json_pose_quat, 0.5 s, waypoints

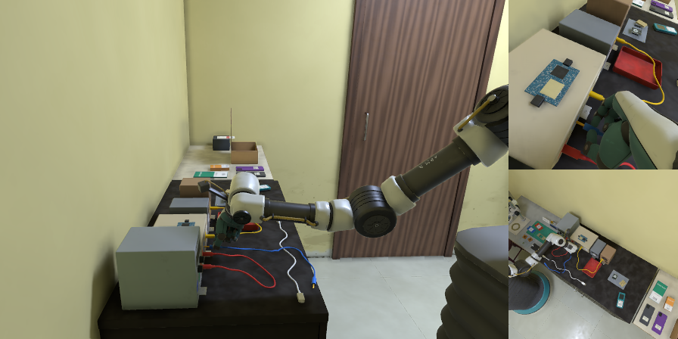R 571 -484 35, 36 21 -91, -10 -96 -26, 0, tips 18 35 106, 19 55 108, 6 45 66, -10 42 58, -22 41 52. Base. Camera 624 378 538, -18 -94 -30, -98 18 1
{"arm": {"position": [0.571, -0.484, 0.035], "rotation": [0.119, -0.975, 0.071, -0.175], "gripper": 0.000, "thumb": [0.018, 0.035, 0.106], "index": [0.019, 0.055, 0.108], "middle": [0.006, 0.045, 0.066], "ring": [-0.010, 0.042, 0.058], "little": [-0.022, 0.041, 0.052]}, "base": [0.000, 0.000, 0.000]}

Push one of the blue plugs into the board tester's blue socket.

{"arm": {"position": [0.574, -0.483, 0.035], "thumb": [0.019, 0.039, 0.105], "index": [0.020, 0.052, 0.106]}}
